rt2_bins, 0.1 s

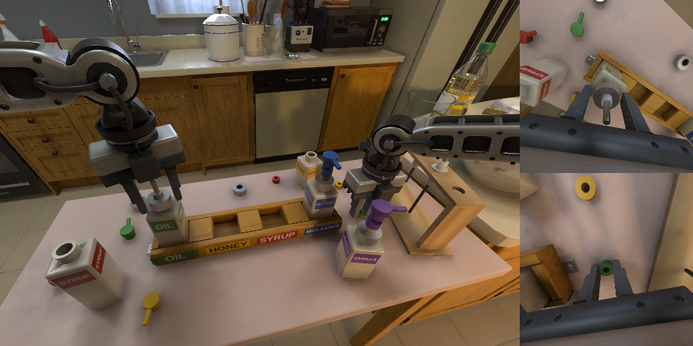R 407 -325 18, 0 0 -100, 0 -100 0, 21. L 415 100 146, 0 0 -100, 35 -94 0, 48. Base. Camera 123 -18 424, 75 -16 -64, -21 -98 0

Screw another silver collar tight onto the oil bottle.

0 128 128 128 128 128 128 218 128 128 128 128 128 170 144 128 128 128
